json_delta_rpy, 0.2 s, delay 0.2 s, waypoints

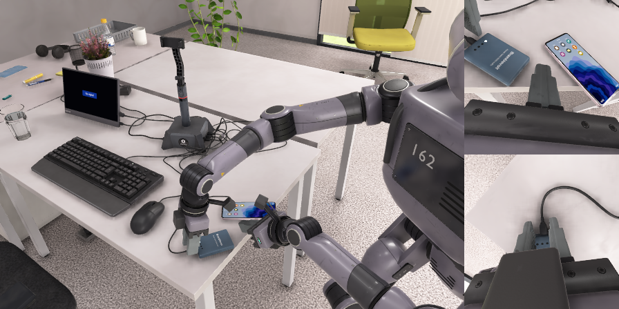R 612 -239 27, 17 0 -98, 7 -100 1, 24. L 463 -236 43, 38 -77 -52, -90 -44 0, 0. Camera 692 398 752, -25 -78 -58, -95 33 -3

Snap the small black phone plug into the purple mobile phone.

{"right": {"position": {"x": -21.4, "y": -55.8, "z": 21.8}, "rotation": {"roll": 0.3, "pitch": 0.2, "yaw": -0.7}}, "left": {"position": {"x": -91.4, "y": -24.8, "z": 2.3}, "rotation": {"roll": -3.2, "pitch": -0.8, "yaw": -15.7}, "grip": 0.01}}
